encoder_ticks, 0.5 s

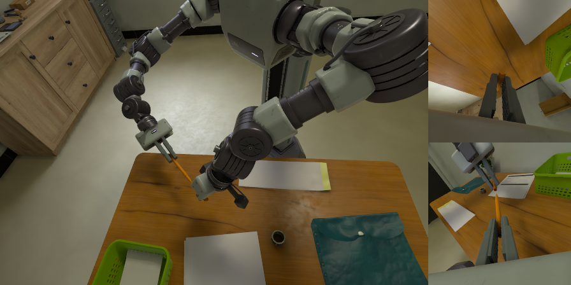R joints 65 22 -72 82 -37 18 -125, 556 134 854, 1 94 -34, 100 -1 0, 9. L joints -51 131 29 107 -28 10 52, 559 285 850, 33 -31 -89, 94 0 34, 11. Torso joints 603. Camera 640 561 1450, -30 -53 -79, -78 61 -12
2788,2293,1224,2983,1627,2253,623,9,1462,3540,2380,3265,1732,2166,2644,11,603

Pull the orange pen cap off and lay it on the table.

2787,2284,1205,2960,1625,2250,605,0,1446,3554,2377,3240,1724,2204,2648,0,603
